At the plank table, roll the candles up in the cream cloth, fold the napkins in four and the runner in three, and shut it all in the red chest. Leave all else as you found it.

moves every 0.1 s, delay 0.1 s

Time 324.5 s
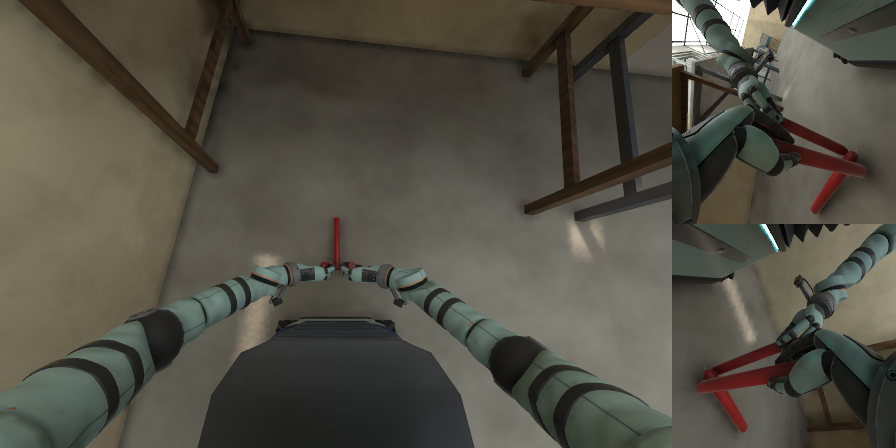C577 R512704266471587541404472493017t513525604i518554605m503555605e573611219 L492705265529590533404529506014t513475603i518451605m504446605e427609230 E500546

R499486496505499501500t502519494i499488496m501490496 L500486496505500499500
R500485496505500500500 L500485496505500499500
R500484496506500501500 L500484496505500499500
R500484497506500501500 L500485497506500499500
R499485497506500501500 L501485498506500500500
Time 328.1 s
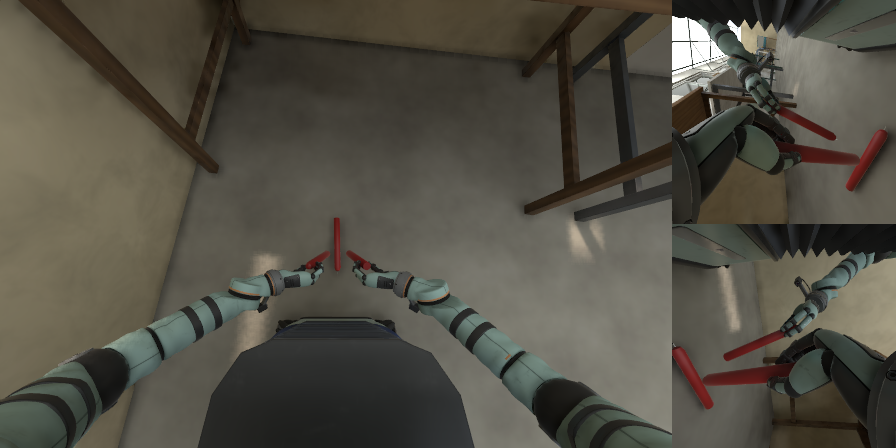C577 R520691266471577557405473487016t513525604i517554604m503554605e584608207 L484693266529581550405527512013t514475604i518452604m505447605e412607220 E500546

R501510501491500500500t502524491i499486495m501490496 L498510501493499500500
R501510501492500500500i499486495 L499510501492500500500
R501510501493500500500 L500510501492500499500
R500511502492500500500 L499511501492500499500
R500510502492500500500 L498510501493500500500
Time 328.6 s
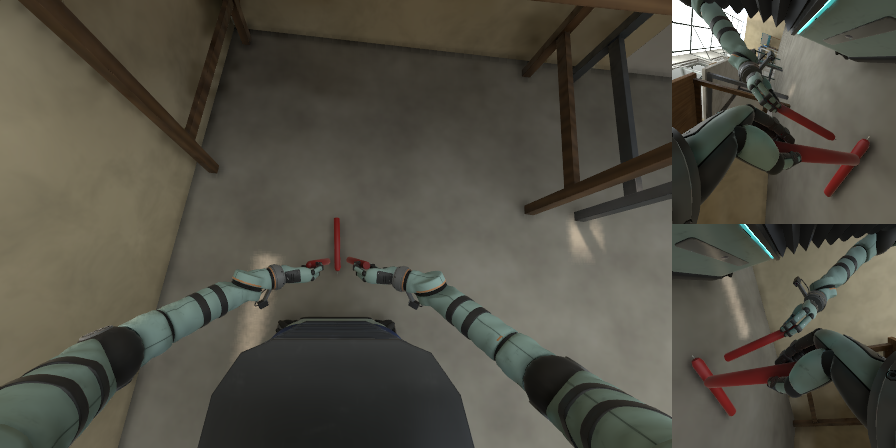C577 R521698267470585544405471492016t512525605i518553604m504554605e582609216 L483700266530587538405530507013t514475604i518452604m505447605e417608227 E500546

R501507501494500500500 L499507501495500501500
R501504500496500500500 L499504500496500501500
Rt502521492i499489496m500492496 L500501500
R500499500t501517494i499492497m500493497
hold
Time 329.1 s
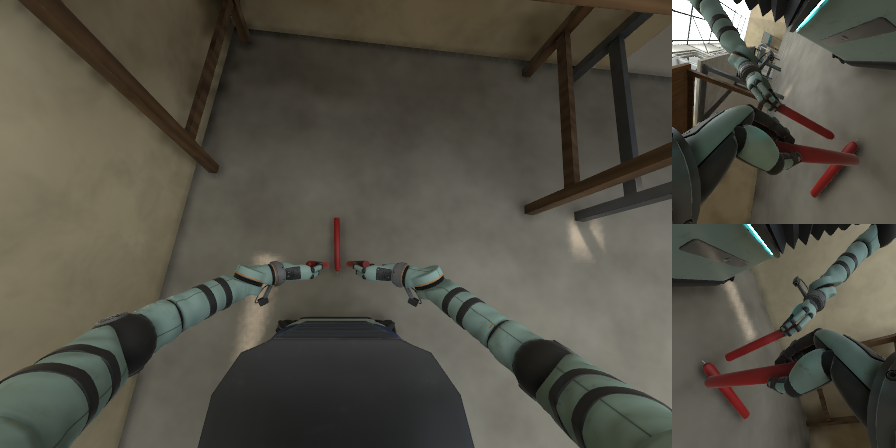C577 R521701267470587538405470494016t512525604i518553604m504554605e580610219 L483703266529590533405529505013t514475604i518452604m505447605e420608230 E500546

Ri499491497
hold
R499500500499499500500 L502500499
R497502500 L504503499
R495504500499499500500 L505505500
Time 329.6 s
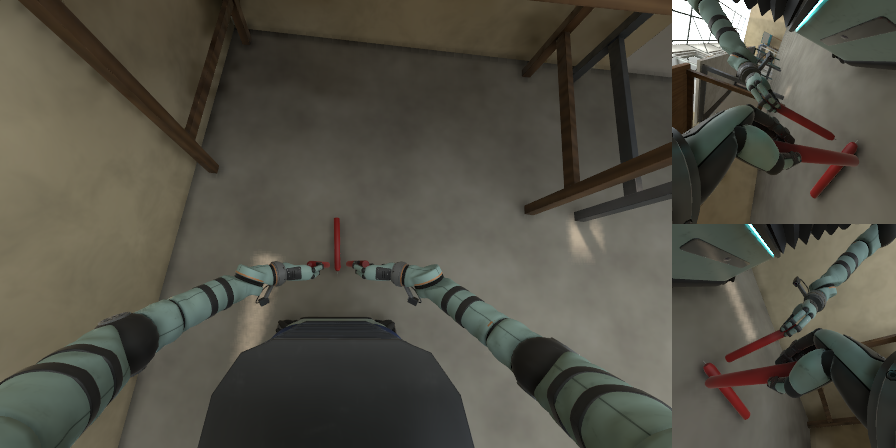C577 R520702267470588537405470493016t512525604i517553604m504555605e578610221 L484704266530590532405530505013t514475604i518452604m505447605e422608230 E500546

R495505501498499499500 L505505500500499501500
R495505501498499499500t502518494i500490497 L505505500
R495506500t502520493i500489496m500492497 L505506500500500501500
R497507500t502523491i499487495m500491496 L503507500
R498506500499500500500t502520493i499489496m500492497 L502507499t500477491i499506498
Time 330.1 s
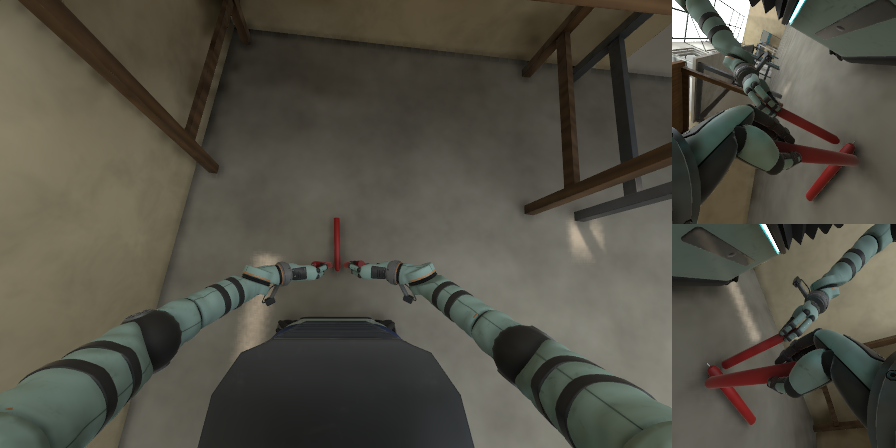C577 R518707267470589535405470493016t512525604i518553604m503554605e571611225 L486709267528590532404528504013t514475604i518452604m505447605e431610232 E500546

R499504499t502518494i499490497m501492497 L502505499
R499502499t501516495i500491498 L501503499
R499500499
Rm501493497
hold
